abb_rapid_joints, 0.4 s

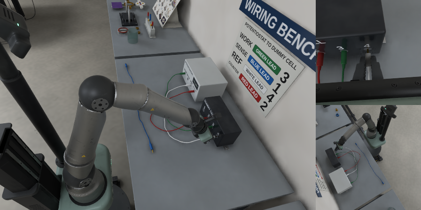R joints -25 16 -20 113 4 13 3, 617 60 59, 63 1 -78, 1 -100 0, 11. Torso joints 365. Base. Camera 222 -343 796, 19 64 -74, 97 -22 7
MoveAbsJ [-25.1,15.5,-20.1,113.2,4.3,13.3,3.2], vmax, fine, tool0;
g_MoveTo 10.7;
Set_torso [364.8];
Set_base [0.0,0.0,0.0];

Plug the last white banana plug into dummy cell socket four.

MoveAbsJ [-23.2,17.9,-18.8,109.7,6.4,14.2,1.0], vmax, fine, tool0;
g_MoveTo 0.0;
Set_base [0.0,-0.2,0.0];
